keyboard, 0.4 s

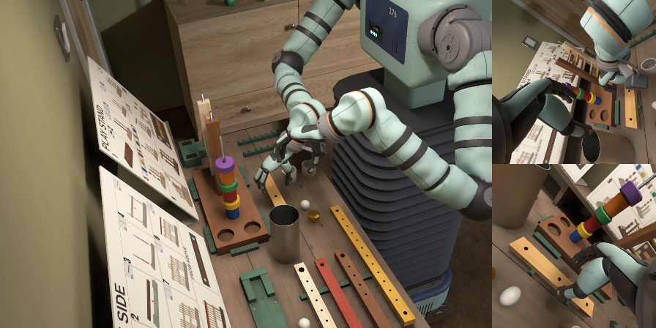R 5 816 880, 1 100 0, -96 1 -29, 50, tips 13 8 105, 18 71 105, 3 70 105. L 51 660 782, -27 96 -10, 86 20 -47, 57, tips 12 -4 104, 18 -74 105, 3 -74 106. Base. Camera 882, -6 64 77, 100 9 0

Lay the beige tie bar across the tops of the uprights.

R> f7 s1 x1 L> d75 f10 s41 i14 q7 l3
